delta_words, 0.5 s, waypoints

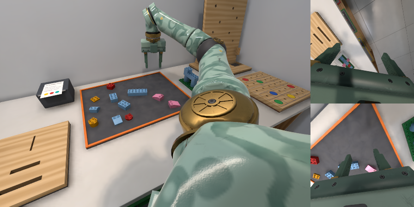R -9 271 641, 0 100 2, 100 0 9, 58. L -347 153 -94, -1 100 0, -29 0 -96, 110. Base. Head -73 39. Camera 389, 0 64 77, 100 0 0

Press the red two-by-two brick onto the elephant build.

R left 195 down 50 near 37 tipnear 1 cw 19 L right 0 tipaway 0 B500500500
